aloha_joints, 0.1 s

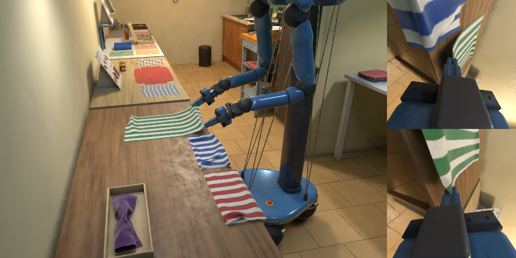R joints -15 -20 104 -28 -29 -57, 487 -156 845, 85 0 -52, 52 0 85, 5. L joints -3 -21 105 30 -29 55, 478 140 846, 81 -28 -51, 48 -17 86, 2. Torso joints 720. Base. Camera 846 1639 1540, -18 -89 -42, -98 20 -2
[-0.055, -0.363, 1.826, 0.515, -0.506, 0.958, 0.02, -0.270, -0.344, 1.814, -0.484, -0.515, -0.998, 0.05, 0.720, 0.000, 0.000, 0.000]

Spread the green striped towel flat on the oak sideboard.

[-0.057, -0.392, 1.805, 0.559, -0.462, 0.909, 0.00, -0.287, -0.373, 1.790, -0.556, -0.479, -0.914, 0.00, 0.720, 0.000, 0.000, 0.000]
